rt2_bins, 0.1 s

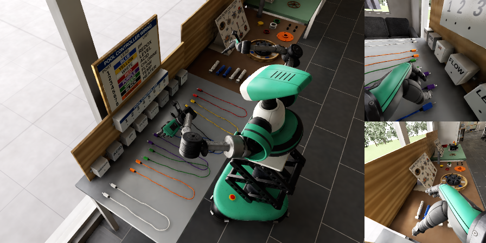R 494 -399 263, 70 1 -71, 1 -100 0, 96, tips 15 -12 123, 21 106 124, 4 106 125, -13 107 122, -28 104 102. L 584 254 60, 64 0 -76, 1 -100 0, 17, tips 15 -25 125, 15 -69 126, 6 -44 75, -10 -40 66, -22 -39 60. Base. Camera -14 975 1353, 32 -52 -79, -85 -53 0

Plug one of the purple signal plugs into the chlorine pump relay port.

0 128 128 128 128 128 128 0 128 128 128 128 128 128 128 128 128 128 128 128 128 128 128 132 130 122 128 128 127 210 128 128 128 128 128 128 128 128 128 128 128 128 128 128 128 128 128 128
